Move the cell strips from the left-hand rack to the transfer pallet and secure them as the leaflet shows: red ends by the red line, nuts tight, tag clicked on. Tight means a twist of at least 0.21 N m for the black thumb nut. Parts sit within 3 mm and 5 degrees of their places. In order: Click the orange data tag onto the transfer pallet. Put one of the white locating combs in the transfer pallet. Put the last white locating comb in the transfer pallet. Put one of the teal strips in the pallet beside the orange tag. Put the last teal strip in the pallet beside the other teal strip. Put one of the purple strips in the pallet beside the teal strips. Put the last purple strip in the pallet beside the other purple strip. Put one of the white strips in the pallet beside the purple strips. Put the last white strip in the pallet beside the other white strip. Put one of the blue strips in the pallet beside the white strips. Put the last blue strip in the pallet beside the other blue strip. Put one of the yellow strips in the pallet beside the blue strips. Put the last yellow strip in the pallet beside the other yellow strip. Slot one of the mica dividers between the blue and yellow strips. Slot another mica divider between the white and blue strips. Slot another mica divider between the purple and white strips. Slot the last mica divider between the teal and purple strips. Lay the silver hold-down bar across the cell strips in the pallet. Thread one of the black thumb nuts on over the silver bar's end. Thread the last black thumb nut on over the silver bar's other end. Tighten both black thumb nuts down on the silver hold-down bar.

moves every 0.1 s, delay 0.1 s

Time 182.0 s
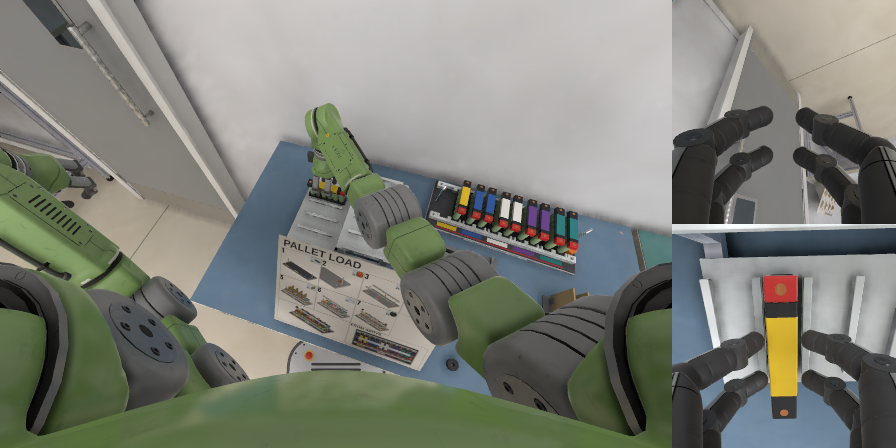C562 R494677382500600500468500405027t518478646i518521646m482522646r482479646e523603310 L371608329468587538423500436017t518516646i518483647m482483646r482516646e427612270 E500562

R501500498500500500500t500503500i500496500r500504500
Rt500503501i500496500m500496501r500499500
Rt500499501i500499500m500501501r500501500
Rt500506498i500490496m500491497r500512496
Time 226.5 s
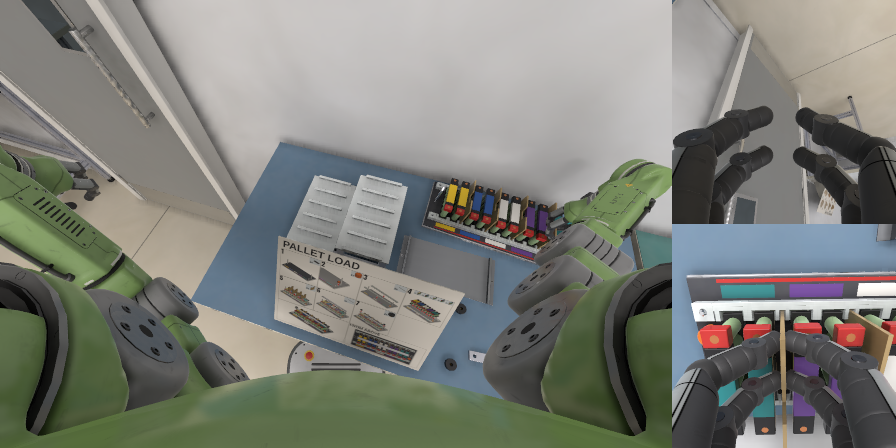C562 R663679339500600501407500537000t518493645i518506646m482506646r482493646e603607290 L371609329468587538423500436017t518516646i518483647m482483646r482516646e426614270 E500562

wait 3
Rt500516492i500477487m500476486r500524486
Rt500502499i500497499m500497499r500503499
Rt500499500i500501500m500501500r500499500
Rt500499500i500501500m500501500r500499500
R499500499t500499499i500501499m500501499r500499499
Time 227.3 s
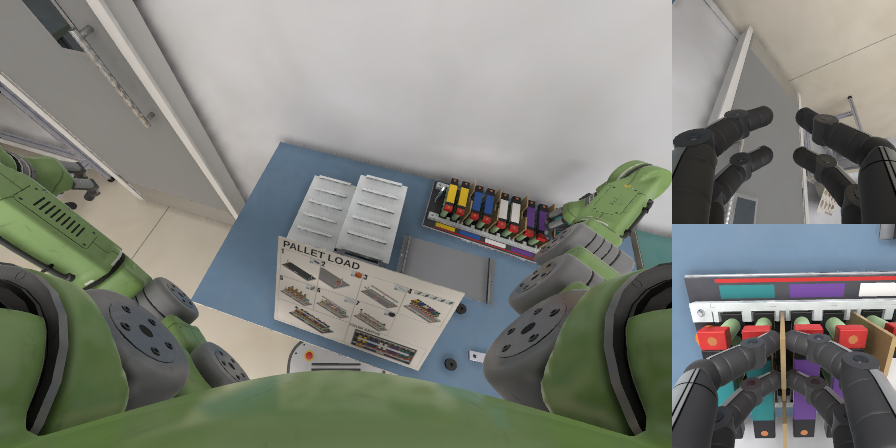C562 R663680339500600501407500537001t518491646i518508646m482508647r482490647e603607291 L371609329468587538423500436017t518516646i518483647m482483646r482516646e426614271 E500562

Rt500498499i500502499m500502499r500498499
Rt500496500i500503500m500503500r500497500
Rt500497500
Ri500503500m500504500
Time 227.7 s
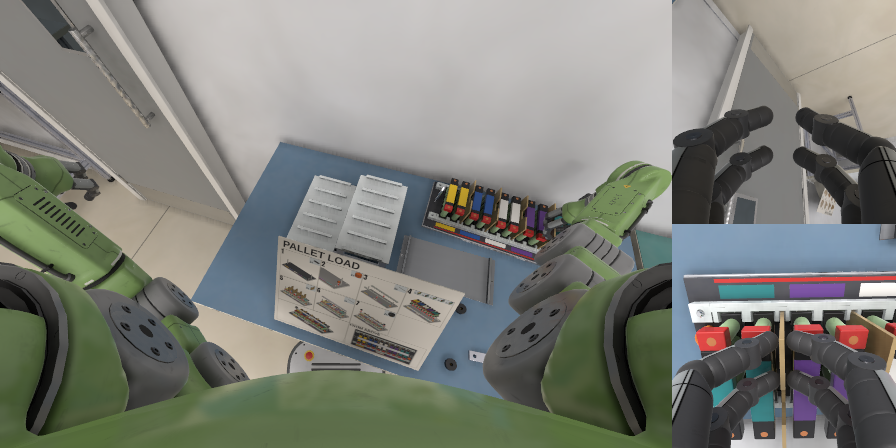C562 R663680339500600501407500537007t518488645i518511646m482510646r482488646e603607291 L371609329468587538423500436017t518516646i518483647m482483646r482516646e426614271 E500562

Rt500500501i500502500m500504500r500499500
Rr500499500
Ri500501500
Rt500499500
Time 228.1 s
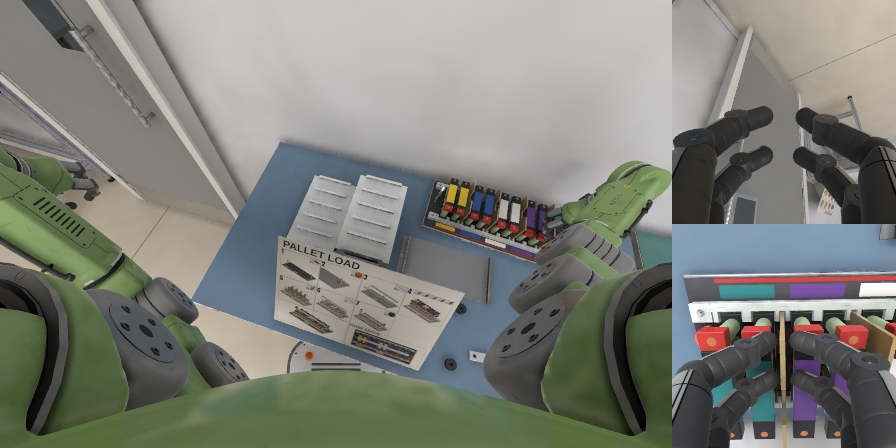C562 R663680339500600501407500537010t518487646i518513646m482514646r482487646e603607291 L371609329468587538423500436017t518516646i518483647m482483646r482516646e426614271 E500562

hold
R499494499
R500484499
R500478499i500501500r500499500
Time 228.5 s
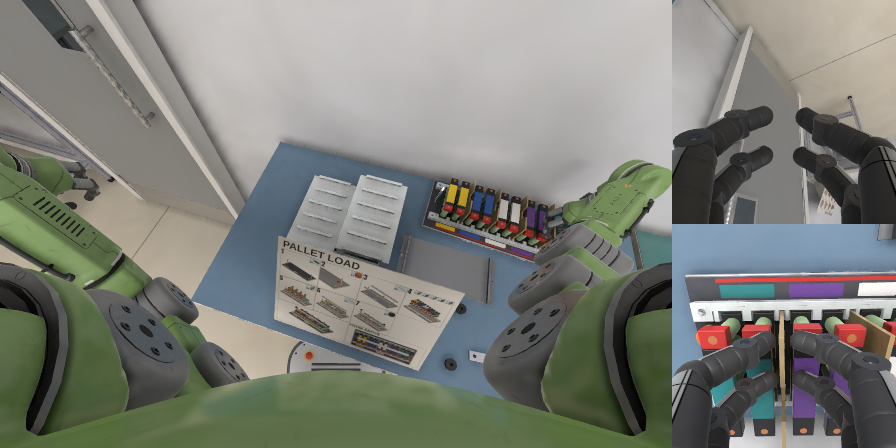C562 R663679339500600501407500537011t518486646i518513646m482514646r482487646e603607291 L371609329468587538423500436017t518516646i518483647m482483646r482516646e426614271 E500562

R499478498i500501500
R498484498i500501501
R499491499
hold
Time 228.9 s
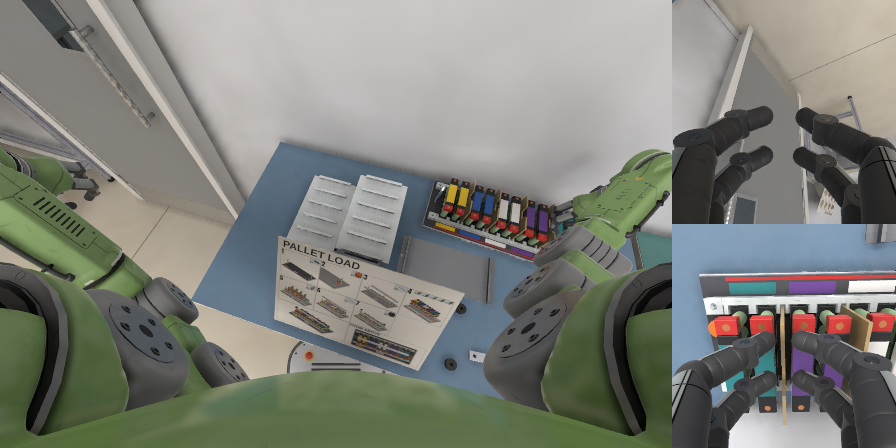C562 R663670339500600501407500537012t518486646i518514646m482514646r482486646e603607290 L371609329468587538423500436017t518516646i518483647m482483646r482516646e426614271 E500562

hold
hold
Rt500497501i500502501m500502501r500498501
Rt500484505i500515504m500515505r500485505
Rt500466506i500536505m500536505r500464505
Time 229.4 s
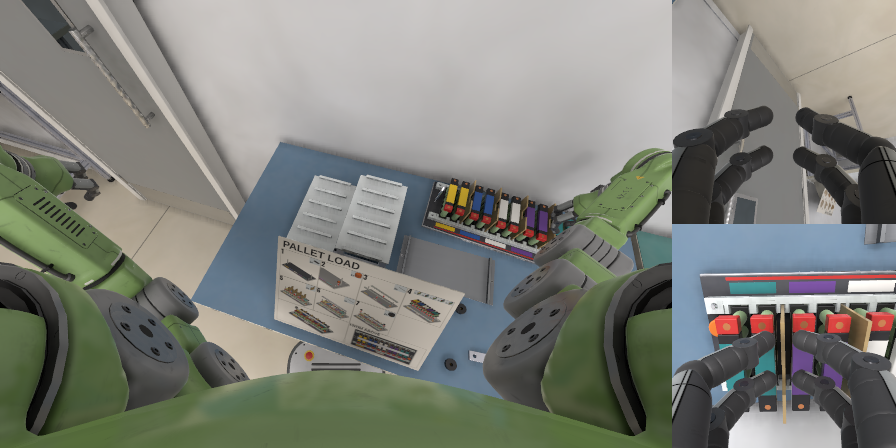C562 R663670339500600501407500537013t518485646i518515647m482515647r482485646e603607290 L371609329468587538423500436017t518516646i518483647m482483646r482516646e426614271 E500562

Rt500455501i500550500m500550500r500450500
Rt500461496i500543495m500544495r500456495
Rt500474494i500526494
Rt500486496
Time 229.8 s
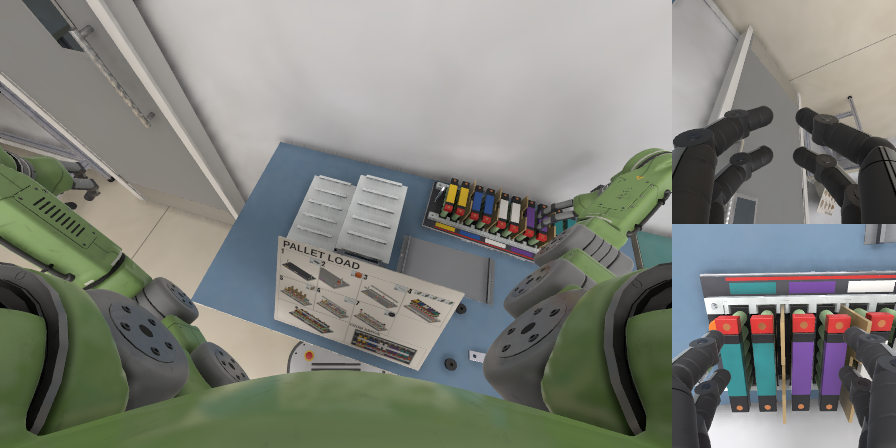C562 R663670339500600501407500537108t519438650i518563650m482563650r482437650e603607290 L371609329468587538423500436017t518516646i518483647m482483646r482516646e426614271 E500562

hold
Rr500499500
Rt500501500
R498500495500502500500t500510500i500495500m500495500r500506500
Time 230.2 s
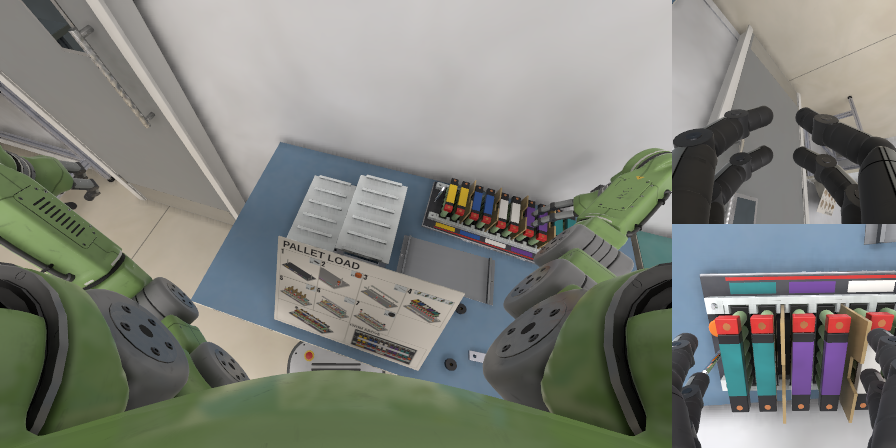C562 R663670339500600501407500537126t519424646i518574647m482574647r482426646e603607290 L371609329468587538423500436017t518516646i518483647m482483646r482516646e426614271 E500562

R497502488500505500500t500514500i500489500m500489500r500511500
R496505479500508500500t500512500i500488500m500488500r500511500
R495507472500511500500t500508500i500489500m500489500r500511500
R494508468500513500500t500506500i500489500m500489500r500511500
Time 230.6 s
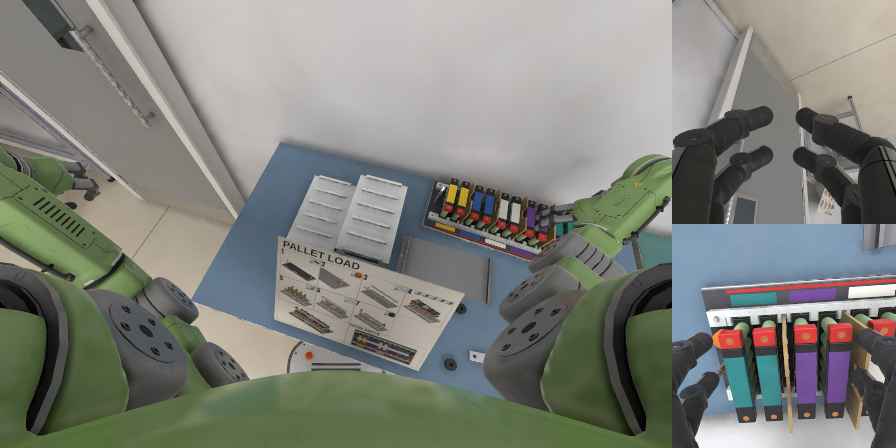C562 R662672334500600501410500543109t518438647i518563647m482563647r482437647e601611287 L371609329468587538423500436017t518516646i518483647m482483646r482516646e426614270 E500562

R494509464500515500500t500504500i500489500m500489500r500511500
R493511461499516501500t500505500i500489500m500489500r500511500
R493512460499517501500t500506500i500489497m500489497r500511497
R493511461500517500500t500508500i500489492m500489493r500511493
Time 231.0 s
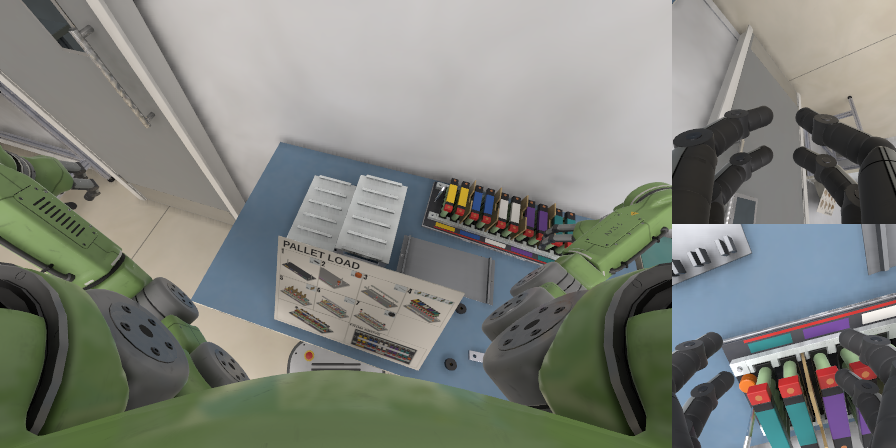C562 R660676320500600501422499562089t518445647i518550647m482550647r482450647e595621277 L371609329468587538423500436017t518516646i518483647m482483646r482516646e426614271 E500562

R493511461500517500500t500508500i500488487m500488487r500512487
R493510464499515500500t500509497i500488487m500488487r500512487
R494509468499513501500t500509493i500489492m500489491r500511491
R495508472499512501500t500509489i500497496m500497496r500503496
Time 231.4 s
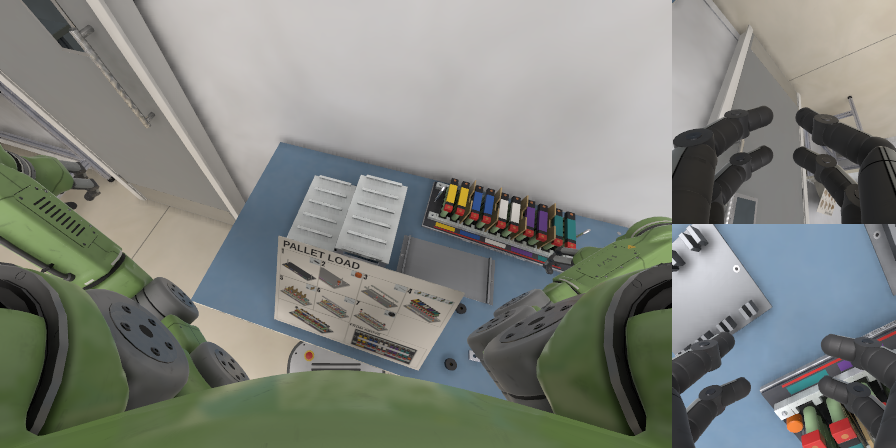C562 R657681303501600501439500579061t518456646i518533634m482533635r482467634e589629268 L371609329468587538423500436017t518516646i518483647m482483646r482516646e426614271 E500562

R496506478499509500500t500511487i500498499m500498499r500503499
R497504483500507500500t500510491i500498500m500498500r500502500
R498503486500506500500t500507498i500497499m500497499r500503499
R498504485500506500500t500503503i500488495m500488495r500512495
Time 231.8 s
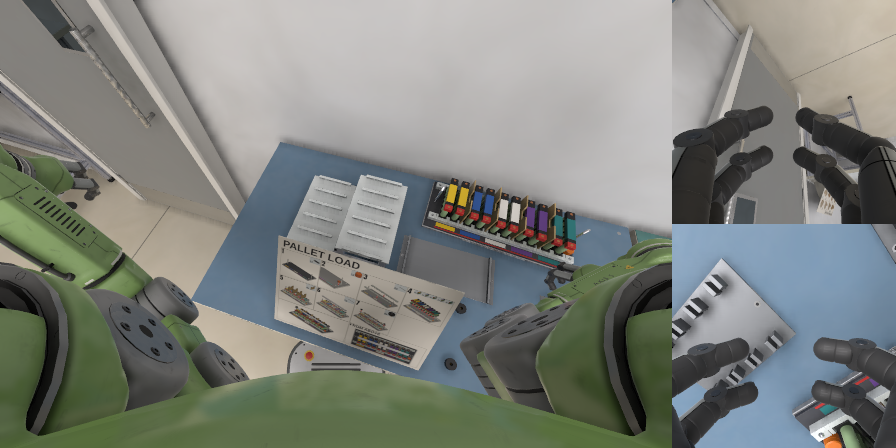C562 R655684294500600501452499588042t518470632i518528631m482528631r482472631e585632263 L371609329468587538423500436017t518516646i518483647m482483646r482516646e426614271 E500562

R497505482500507500500t500495501i500499500m500499500r500501500
R496506477500510500500t500499497
R494508471499512500500t500503497
R494509466499514500500t500504498
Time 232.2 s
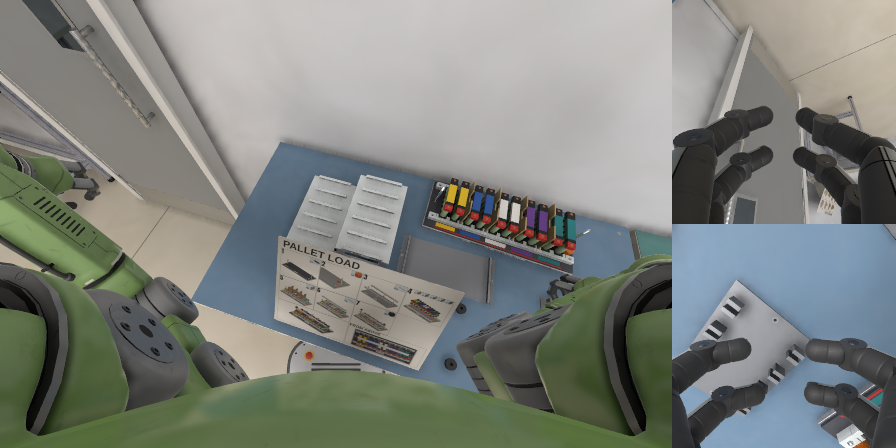C562 R654686286500600501463499593038t518469632i518524630m482524630r482476630e582634259 L371609329468587538423500436017t518516646i518483647m482483646r482516646e426614271 E500562

R493510463500516500500
R493511461500517500500i500501500r500499500
R493511461500516500500
R493511461499516500500
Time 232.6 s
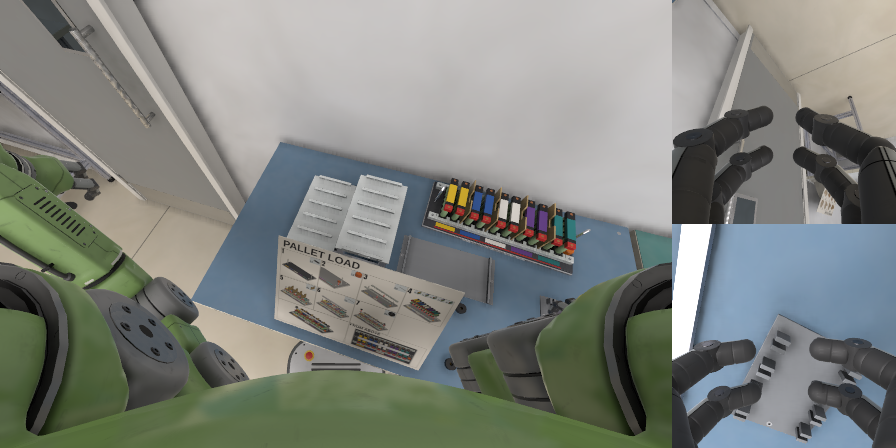C562 R651691271500600501485499599036t518473630i518526630m482526630r482474630e576637254 L371609329468587538423500436017t518516646i518483647m482483646r482516646e426614271 E500562

R494511462499516500500
R494510466499514500500
R495508471500512500500
R496507477500510500500
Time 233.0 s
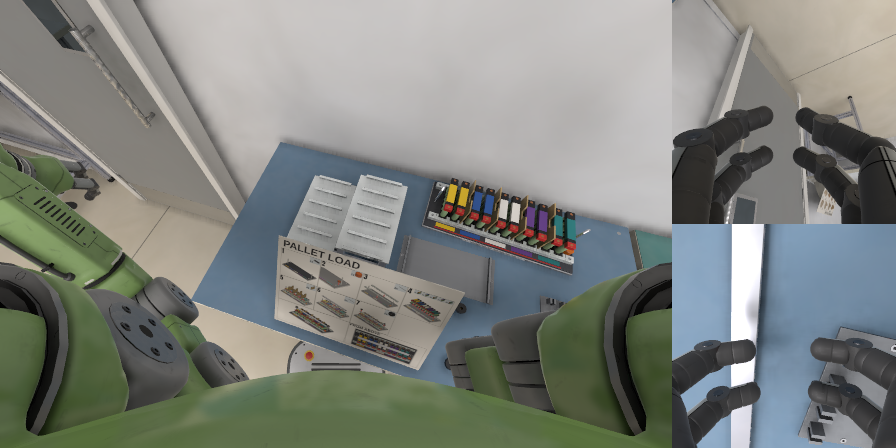C562 R648696255500600500509500600037t518473630i518526630m482526630r482474630e572639249 L371609329468587538423500436017t518516646i518483647m482483646r482516646e426614271 E500562

R497505483499508500500
R498503489499505500500
R499501494
hold
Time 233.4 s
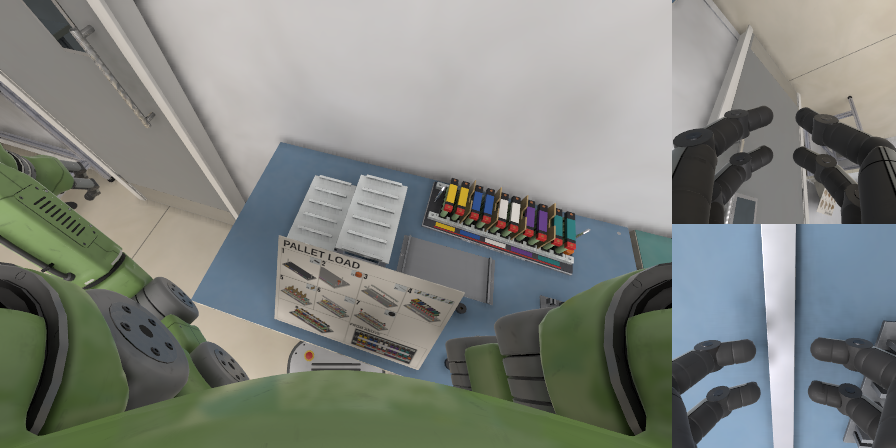C562 R647698247500600500521500598037t518473630i518526630m482526630r482474630e570640248 L371609329468587538423500436017t518516646i518483647m482483646r482516646e426614271 E500562

hold
hold
hold
R500508500
R500516500
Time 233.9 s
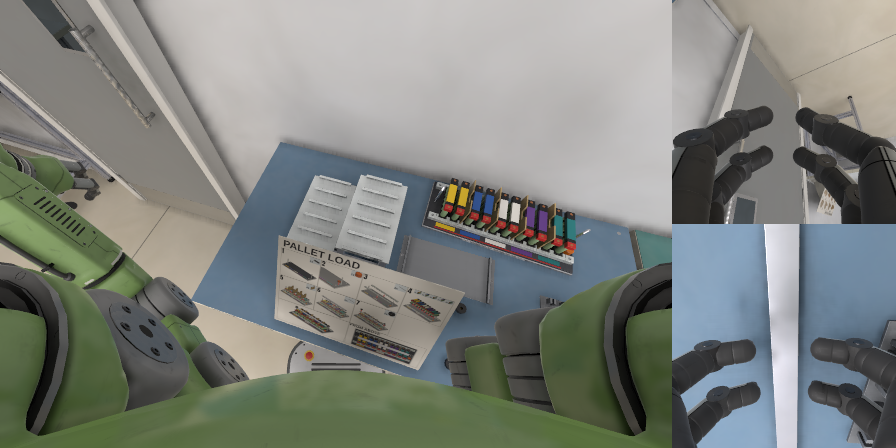C562 R647698247500600500521500598037t518473630i518526630m482526630r482474630e570640248 L371609329468587538423500436017t518516646i518483647m482483646r482516646e426614271 E500562

R500518499
R500516499
R500509499
hold
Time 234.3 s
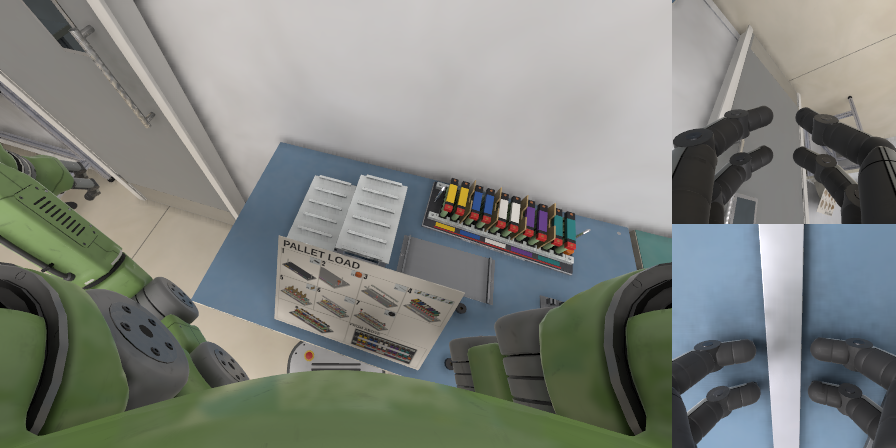C562 R647706247500600500521500598037t518473630i518526630m482526630r482473630e570640248 L371609329468587538423500436017t518516646i518483647m482483646r482516646e426614271 E500562

hold
Rt500503500i500498500m500498500r500502500
Rt500505500i500496500m500495500r500505500
Rt500505500
Ri500496500m500496500r500504500
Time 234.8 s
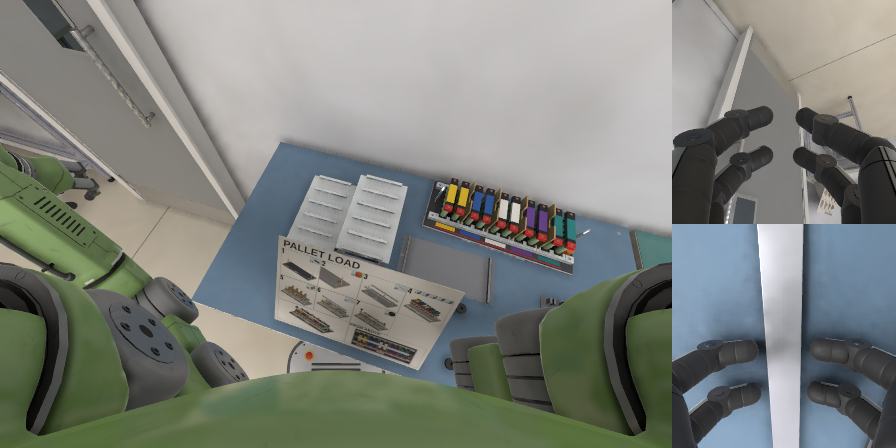C562 R647706247500600500521500598033t518476630i518525630m482524630r482475630e570640248 L371609329468587538423500436017t518516646i518483647m482483646r482516646e426614271 E500562

Ri500496501m500496501r500504501
Rt500502501i500496501m500496501r500504501
Rt500503500i500496500m500495500r500505500
Rt500503500i500495500m500495500r500505500
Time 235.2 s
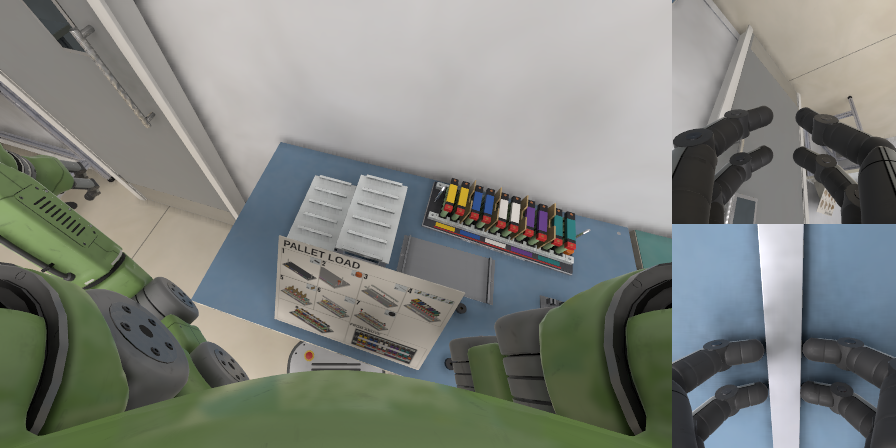C562 R647706247500600500521500598025t518479631i518521631m482520631r482480631e570640248 L371609329468587538423500436017t518516646i518483647m482483646r482516646e426614271 E500562

Rt500504500i500495500m500500499r500501500
Rt500502499i500495498m500495498r500505498
Rt500508495i500485492m500484491r500516491
Rt500515490i500476484m500475484r500525484
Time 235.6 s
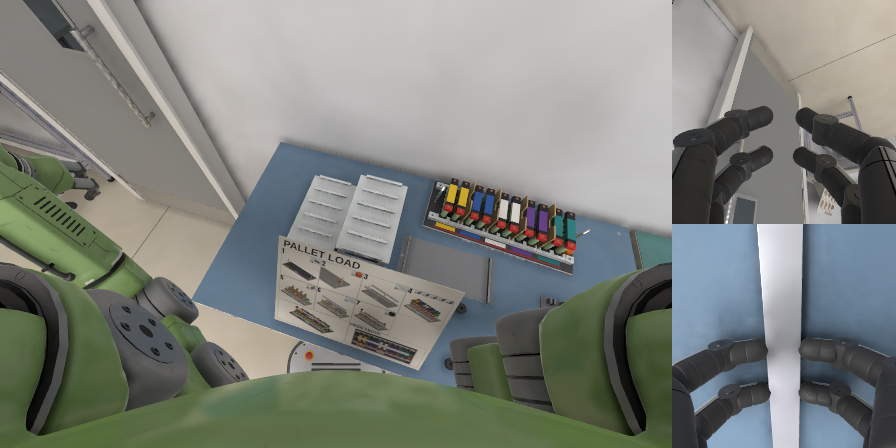C562 R647706247500600500521500598020t518482631i518518630m482518631r482482631e570640248 L371609329468587538423500436017t518516646i518483647m482483646r482516646e426614271 E500562

Rt500516490i500474483m500473482r500527482
Ri500475483m500474483
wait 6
R499487503
R499473510
R499465525500501500500
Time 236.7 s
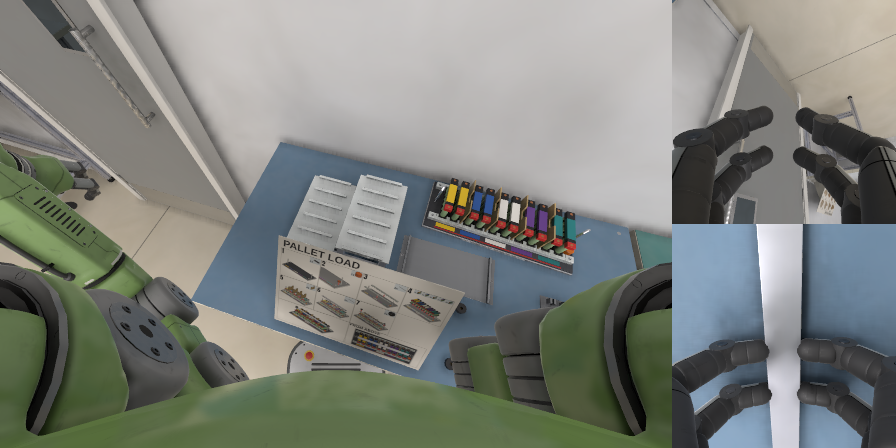C562 R647704247500600500521500598018t519483630i518517630m482517630r482483630e570640248 L371609329468587538423500436017t518516646i518483647m482483646r482516646e426614271 E500562

R497464539500502500500e504499509
R496464548500502500500e506498511
R496465552501502500500e508496513
R496467553501502501500e512494515
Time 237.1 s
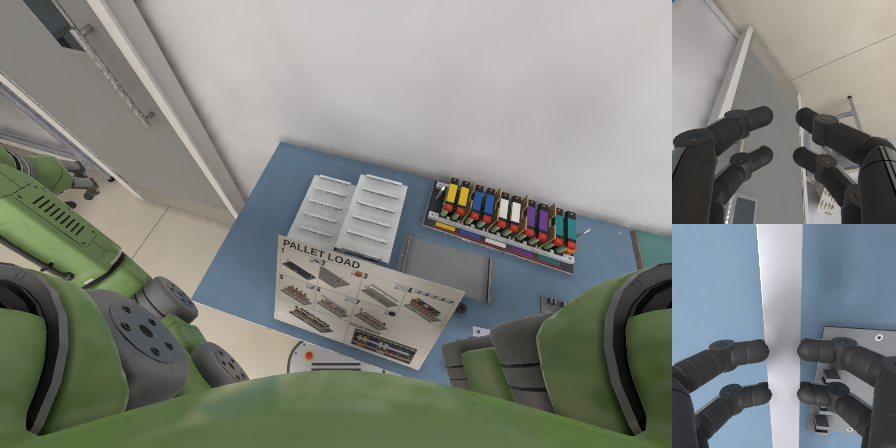C562 R646689262500600499523501597018t519483630i518517630m482517630r482483630e571639251 L371608329468587538423500436017t518516646i518483647m482483646r482516646e426613271 E500562

R496469553501503501500
R496471555501503500500
R496474557501502500500
R495478557501502500500
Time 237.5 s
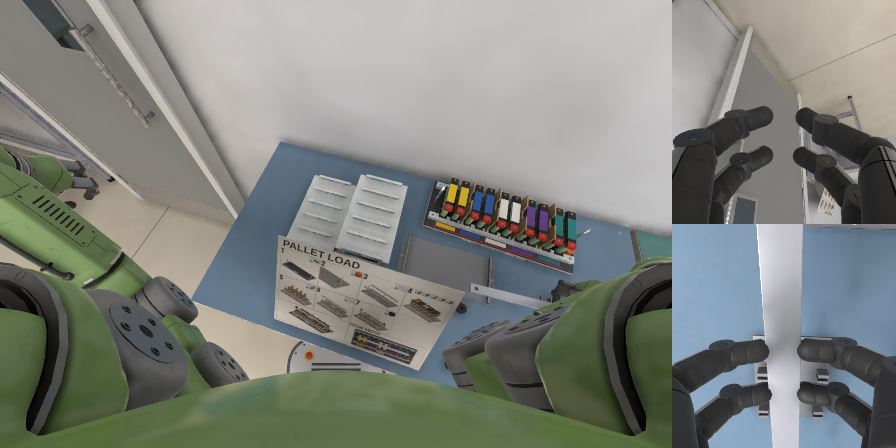C562 R644678282500600499526501596018t519483630i518517630m482517630r482483630e576636258 L371608329468587538423500436017t518516646i518483647m482483646r482516646e426613271 E500562

R495482558501503500500
R495487559
R495491559501502500500
R495495559501503500500
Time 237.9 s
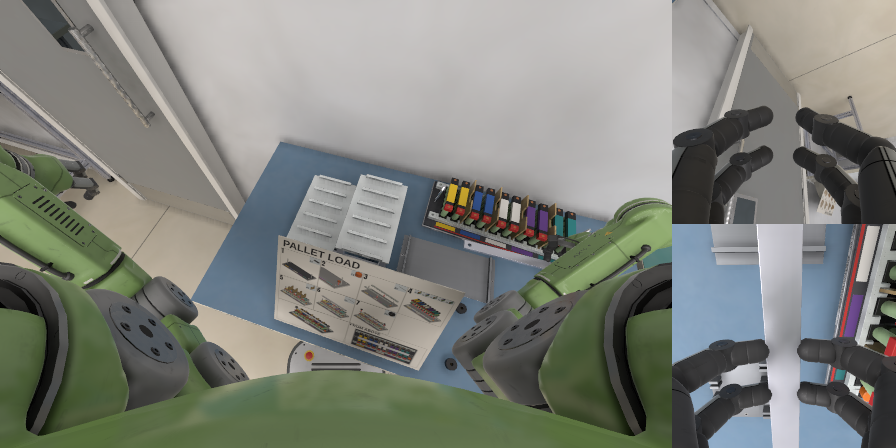C562 R642669311500600499530501595018t519483630i518517630m482517630r482483630e582631270 L371608329468587538423500436017t518516646i518483647m482483646r482516646e426613271 E500562

R495499560501503500500
R494503560501502500500
R494506559502502500500
R495507555502502499500
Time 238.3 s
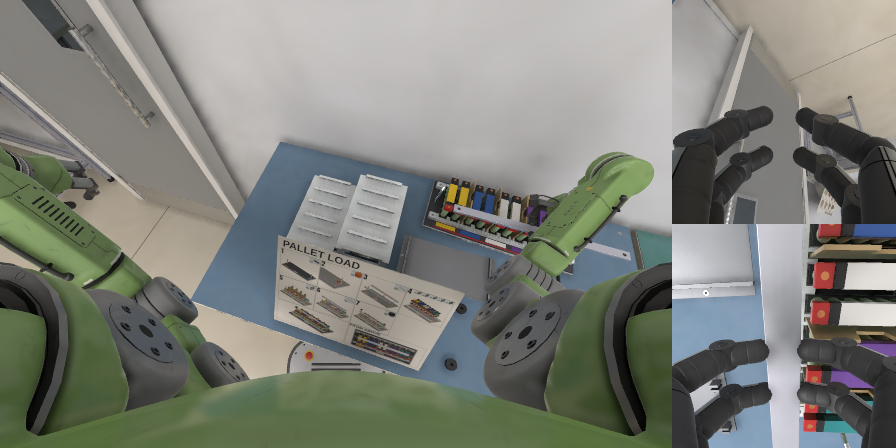C562 R640670337499600498534502594018t519483630i518517630m482517630r482483630e587623285 L371608329468587538423500436017t518516646i518483647m482483646r482516646e426613271 E500562

R496508548502502499500
R496510534
R497510519502501499500
R499506507
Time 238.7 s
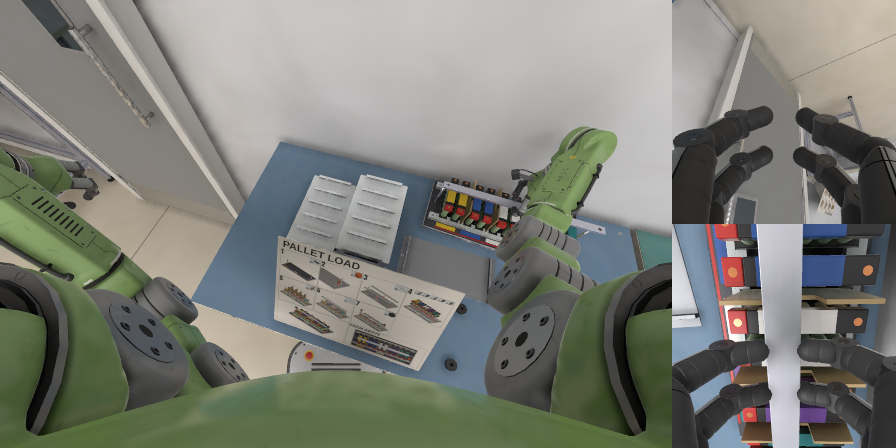C562 R639674358499600498537502593018t519483630i518517630m482517630r482483630e591612299 L371608329468587538423500436017t518516646i518483647m482483646r482516646e426613270 E500562

hold
R500498499502500500500
hold
hold
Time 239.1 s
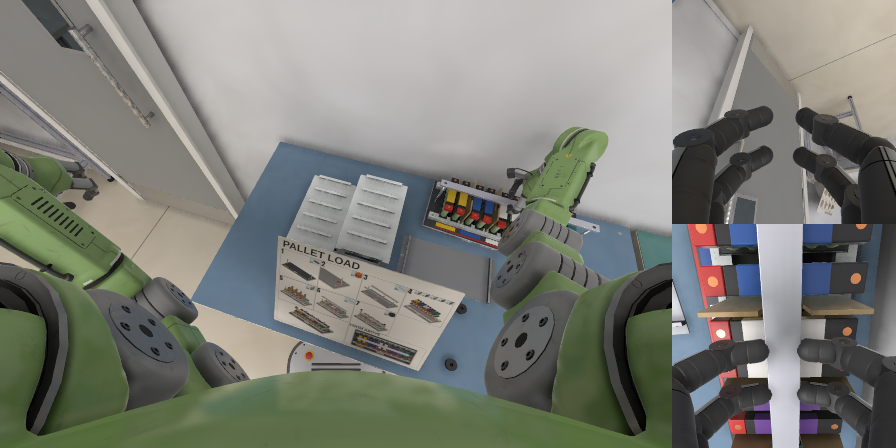C562 R639676360500600499537501593018t519483630i518517630m482517630r482483630e591610300 L371608328468587538423500436017t518516646i518483647m482483646r482516646e426613270 E500562

R500499499
R500501499
R500503498
R500503498
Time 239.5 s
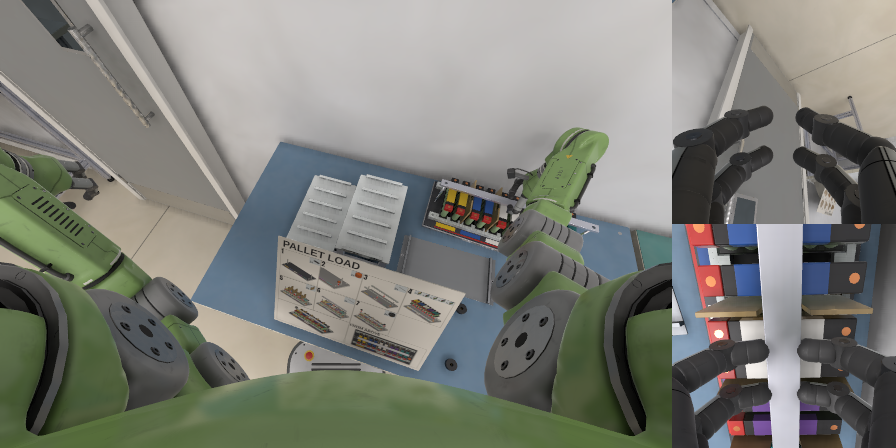C562 R639677360500600500537500593018t519483630i518517630m482517630r482483630e591610300 L371608329468587538423500436017t518516646i518483647m482483646r482516646e426613270 E500562

R500503499
R500503499
R499504499
R499504499
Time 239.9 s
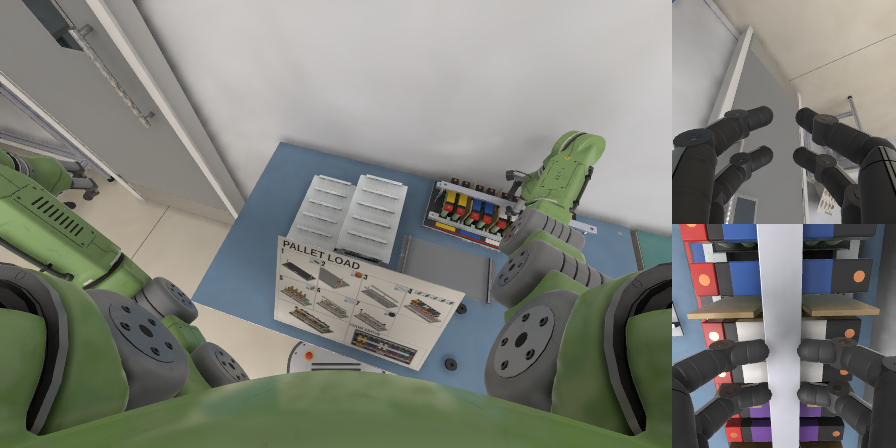C562 R639679360500600500537500593018t519483630i518517630m482517630r482483630e591610300 L371608329468587538423500436017t518516646i518483647m482483646r482516646e426613270 E500562

R499504499
R499504499
R500503499
R499503498
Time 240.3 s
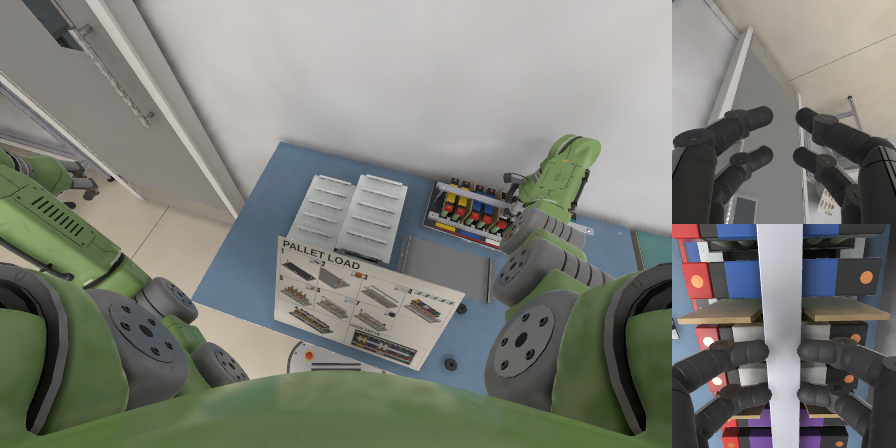C562 R639682360500600500537500593018t519483630i518517630m482517630r482483630e591610300 L371608329468587538423500436017t518516646i518483647m482483646r482516646e426613270 E500562

R499503498
R499503499
hold
hold
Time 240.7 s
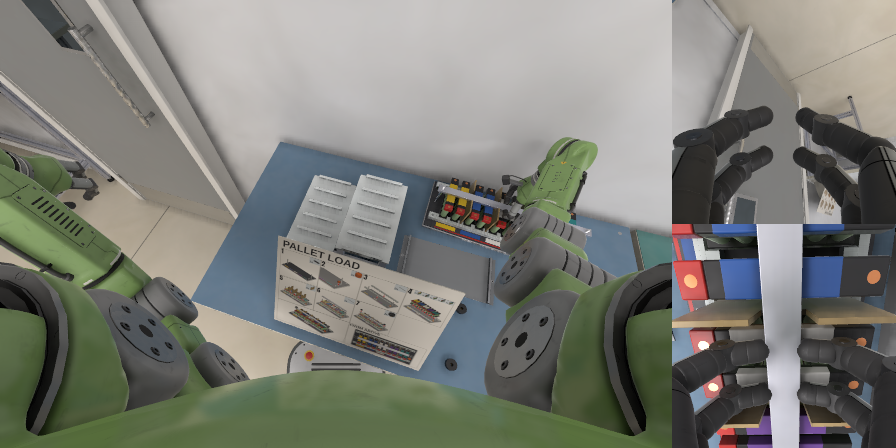C562 R639684360500600500537500593018t519483630i518517630m482517630r482483630e592609301 L371608329468587538423500436017t518516646i518483647m482483646r482516646e426613270 E500562

hold
Rt500511493i500481489m500481490r500520489
Rt500503499i500494498m500494498r500507498
Rt500499500i500500501m500500501r500500501
Rt500498500i500501500m500501500r500499500
Rt500498500i500502500m500502500r500498500
Rt500498499i500502499m500502499r500498499
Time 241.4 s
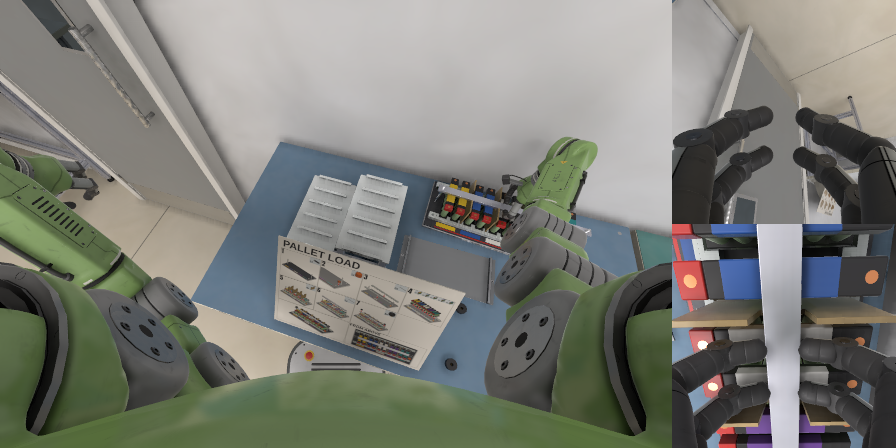C562 R639684361500600500537500593022t519480630i518519631m482519631r482481631e592609301 L371608329468587538423500436017t518516646i518483647m482483646r482516646e426613271 E500562

Rt500494500i500506500m500507500r500494500
Rt500494500i500509500m500509500r500492500
Ri500509501m500509501r500491501
Rt500498501i500507501m500507501
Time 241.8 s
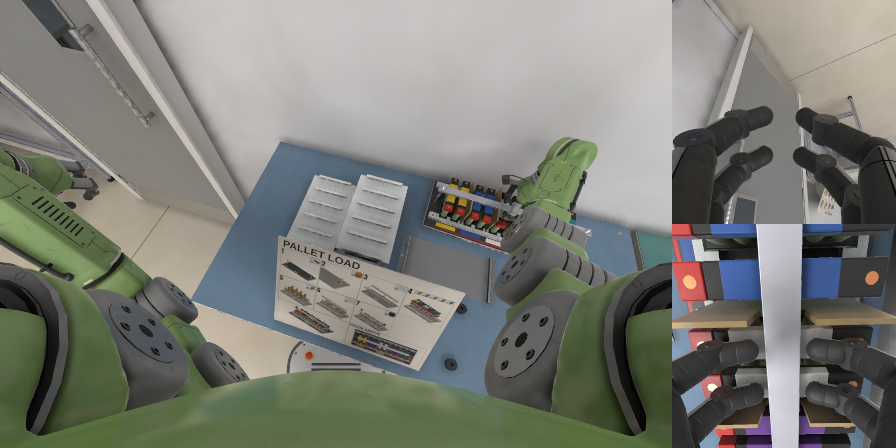C562 R639684361500600500537500593034t519475630i518525630m482525630r482475630e592609301 L371608329468587538423500436017t518516646i518483647m482483646r482516646e426613271 E500562

Rr500495501
Rr500497501
hold
Rt500501500i500501500m500501500r500499500
Rt500504499i500495499m500495499r500505499
Rt500507498i500490497m500490497r500510497
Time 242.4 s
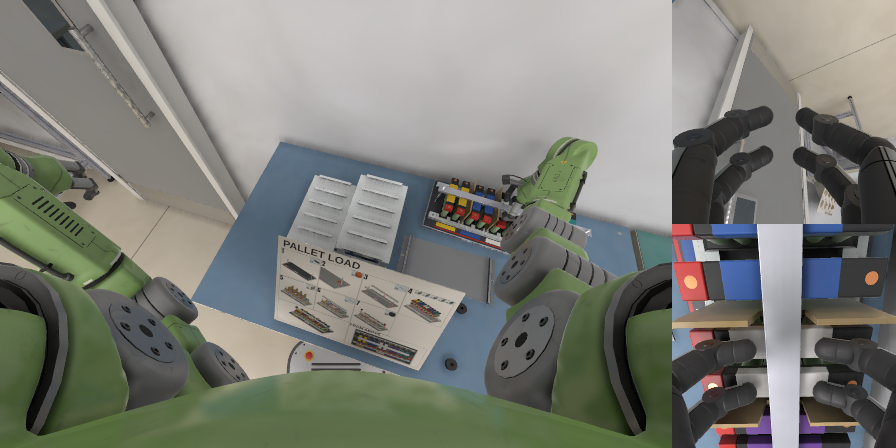C562 R639684361500600500537500593040t519474631i518529630m482530630r482471630e592609301 L371608329468587538423500436017t518516646i518483647m482483646r482516646e426613271 E500562

Rt500509496i500485494m500485494r500515494
Rt500506497i500489496m500489496r500511496
Rt500493502i500506503m500506503r500494503
Rt500490503i500510505m500510505r500490505
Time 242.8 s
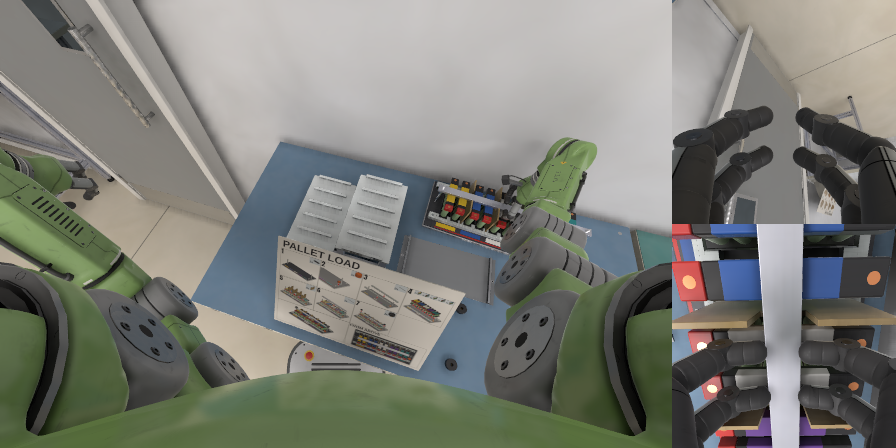C562 R639684360500600500537500593021t519481628i518518626m482518626r482482626e592609301 L371608329468587538423500436017t518516646i518483647m482483646r482516646e426613270 E500562

Rt500491503i500510505m500511505r500489505
R500499498t500496502i500504502m500504502r500495502
Rt500499501
Rt500501500i500501500
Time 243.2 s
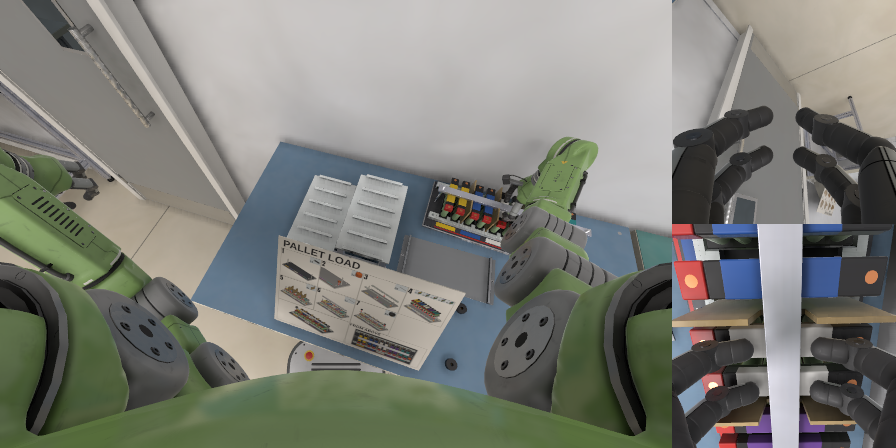C562 R640683361500600500537500593039t519472631i518527631m482527631r482472631e592609301 L371608329468587538423500436017t518516646i518483647m482483646r482516646e426613271 E500562

Rt500502499
R499492498
R499478498r500501500
R500460499t500505500i500495499m500494499r500505499
R499448499t500504500r500506499
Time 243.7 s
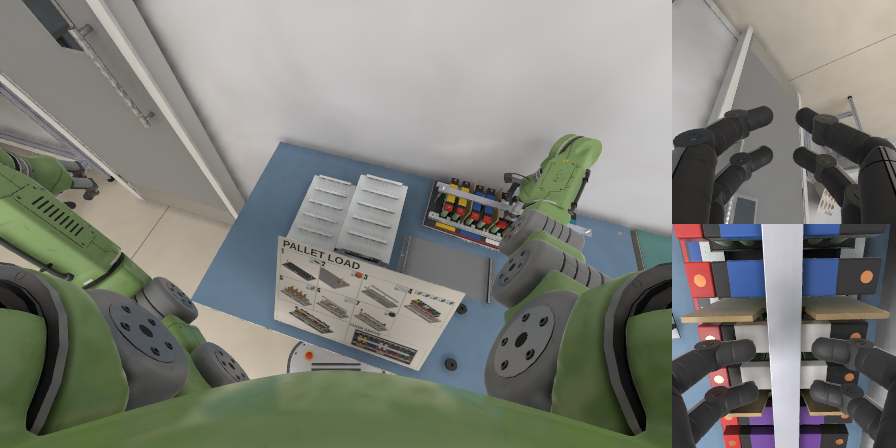C562 R639679360500600500537500593038t519473630i518527631m482527631r482472631e591610300 L371608329468587538423500436017t518516646i518483647m482483646r482516646e426613270 E500562

R499441499t500503500i500495499r500505499
R499438499499500500500t500502500i500497500r500503500
R500440499t500497500i500500501r500501500
R499444499t500502499i500493498m500493498r500507498
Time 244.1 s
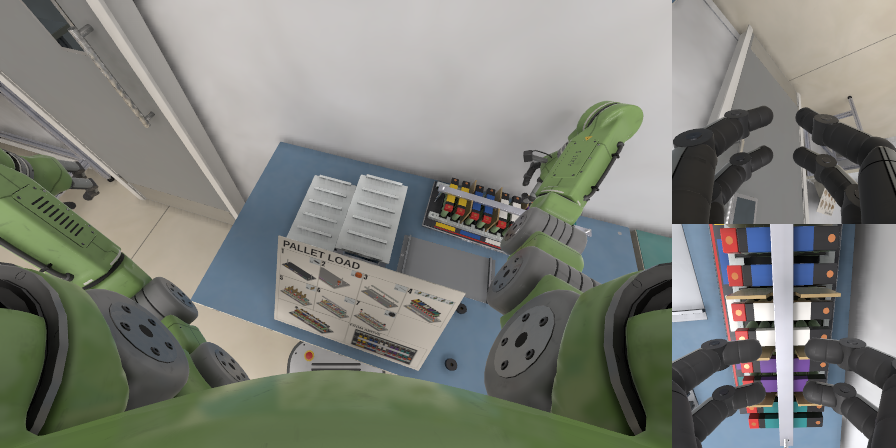C562 R639655360501600501537499593028t519478630i518522630m482522630r482478630e592608301 L371608329468587538423500436017t518516646i518483647m482483646r482516646e426613271 E500562

R499454499t500501500i500499500m500499500r500501500
R500466499t500504499i500494498m500495498r500505498
R500479499t500501501i500502501m500503501r500498501
hold
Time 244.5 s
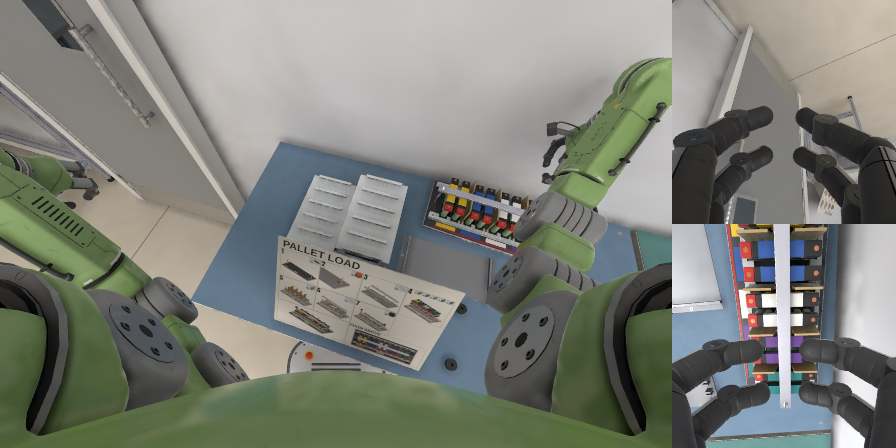C562 R639636360501600500537500593023t519479630i518519630m482518630r482481629e594600303 L371608329468587538423500436017t518516646i518483647m482483646r482516646e426613270 E500562

hold
hold
hold
Rr500499500
R499498498 B500494496
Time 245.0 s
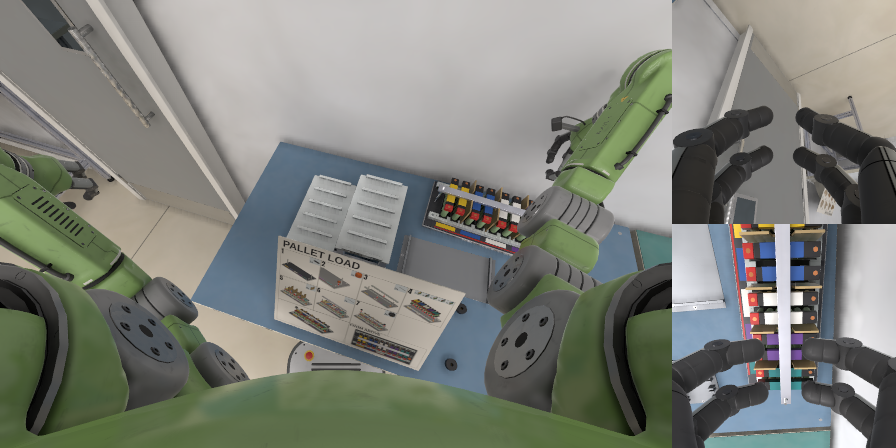C562 R639634360500600500537500593025t519479631i518520630m482521630r482480630e594598304 L371608329468587538423500436017t518516646i518483647m482483646r482516646e426613270 E500562

B501484489
B501473481
B501464474
B501455469
